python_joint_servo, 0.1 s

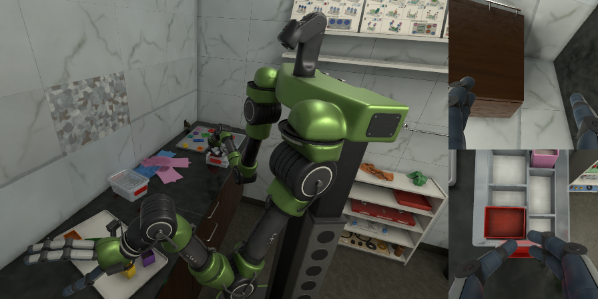R joints 74 8 106 20 -79 119, 223 -712 92, -18 -30 -94, -95 31 8, 14, tips 0 -17 146, 12 14 147, -12 14 146. L joints 15 16 135 4 -109 6, 615 358 400, 95 26 -14, -11 -13 -98, 126, tips 0 75 145, 12 -74 147, -12 -74 147. Torso joints 688. Base. Camera 321 691 866, -9 -88 -46, -100 7 6
right.servo_j([1.293, 0.136, 1.852, 0.350, -1.382, 2.070])
right.gripper.move(0.014)
right.move_thumb(0.000, -0.017, 0.146)
right.move_index(0.012, 0.014, 0.147)
right.move_middle(-0.012, 0.014, 0.146)
left.servo_j([0.269, 0.283, 2.355, 0.072, -1.906, 0.098])
left.gripper.move(0.126)
left.move_thumb(0.000, 0.075, 0.145)
left.move_index(0.012, -0.074, 0.147)
left.move_middle(-0.012, -0.074, 0.147)
torso.move(0.688)
base.move(0.000, 0.000, 0.000)

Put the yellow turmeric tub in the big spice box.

right.servo_j([1.206, 0.027, 2.021, 0.432, -1.491, 1.963])
right.gripper.move(0.013)
right.move_thumb(0.000, -0.016, 0.146)
left.servo_j([0.270, 0.283, 2.355, 0.073, -1.906, 0.098])
